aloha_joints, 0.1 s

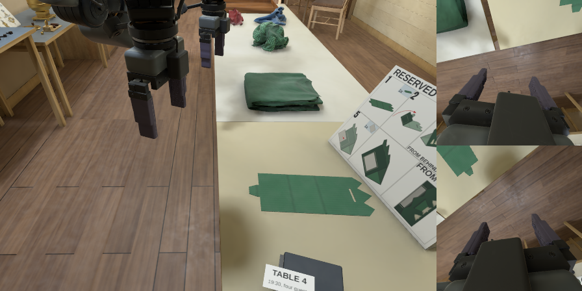R joints -5 132 4 111 -69 37 122, 388 -470 320, 0 0 -100, 0 -100 0, 94. L joints 127 2 -100 114 -67 30 -155, 315 -60 267, 0 0 -100, 0 -100 0, 94. Torso joints 625. Base. Camera 618 -820 580, -27 73 -63, 93 36 2
[2.209, 0.034, -1.738, 1.991, -1.161, 0.522, -2.700, 1.00, -0.092, 2.306, 0.064, 1.942, -1.203, 0.651, 2.128, 1.00, 0.625, 0.000, 0.000, 0.000]

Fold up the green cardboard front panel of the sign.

[2.209, 0.036, -1.738, 1.993, -1.161, 0.521, -2.699, 1.00, -0.095, 2.308, 0.065, 1.942, -1.203, 0.652, 2.129, 1.00, 0.625, 0.006, 0.002, -0.101]
